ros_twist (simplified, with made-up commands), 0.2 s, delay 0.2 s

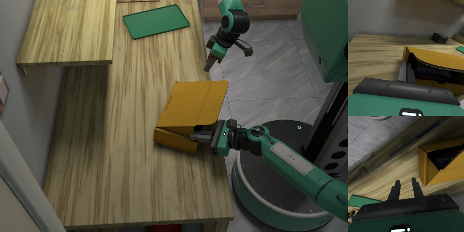R 477 -52 136, 33 -9 -94, 38 93 4, 32. L 559 227 92, 88 -37 -29, -39 -92 0, 2. Base. Camera 686 908 1048, -6 -63 -78, -100 8 0

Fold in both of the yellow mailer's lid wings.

right_twist: {linear: {x: 0.109, y: -0.043, z: -0.068}, angular: {x: 0.28, y: 0.35, z: 0.04}}
right_gripper: {position: 0.038}
left_twist: {linear: {x: 0.040, y: -0.015, z: 0.104}, angular: {x: 0.35, y: 0.79, z: -0.03}}
left_gripper: {position: 0.000}
cmd_vel: {linear: {x: 0.000, y: 0.000}, angular: {z: 0.00}}
